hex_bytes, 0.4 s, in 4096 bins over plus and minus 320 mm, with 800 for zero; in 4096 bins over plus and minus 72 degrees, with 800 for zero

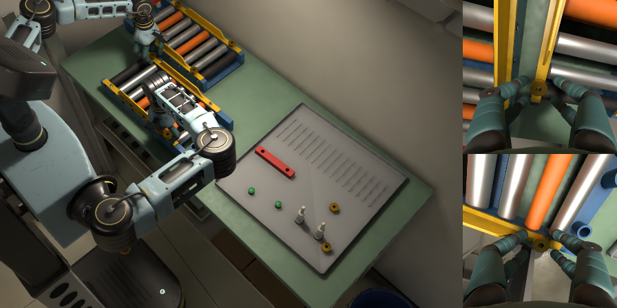R -194 1185 810, 0 100 0, 93 0 -36, 35, tips 18 -25 131, 19 26 131, -19 25 131, -19 -28 131. L -274 1185 1142, 0 100 0, -55 0 -83, 35, tips 19 27 131, 19 -24 131, -19 -24 131, -19 25 131. Base. Camera 1264, 0 85 53, 100 0 0

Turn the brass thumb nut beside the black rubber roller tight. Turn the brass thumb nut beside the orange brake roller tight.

7FC7FD8008007FF33EAFA80080080080080080080080080080080A8008038028027FE7FD334B1F7FE7FA8018008008008008008008008008008018017FF
